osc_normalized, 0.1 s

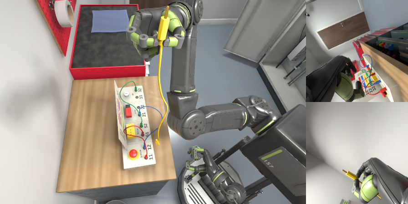R 428 -351 718, 44 88 19, 88 -46 10, 0, tips 18 37 106, 19 55 107, 6 45 62, -10 43 56, -22 42 51. L 297 -253 128, 60 -74 -31, 78 63 1, 15, tips 17 -26 106, 17 -68 108, 6 -44 74, -10 -40 66, -21 -39 59. Base. Camera 568 -195 901, -35 -40 -85, -81 58 6

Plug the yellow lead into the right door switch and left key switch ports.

[-0.099, 0.041, -0.012, 0.000, 0.000, 0.000, 0.99, 0.000, 0.000, 0.000, 0.000, 0.000, 0.000, 0.000, 0.000, 0.000, 0.000, 0.000, 0.000, 0.000, 0.000, 0.000, 0.000, 0.000, 0.000, 0.000, 0.000, 0.000, 0.68, 0.000, 0.000, 0.000, 0.000, 0.000, 0.000, 0.000, 0.000, 0.000, 0.000, 0.000, 0.000, 0.000, 0.000, 0.000, 0.000, 0.000, 0.000]
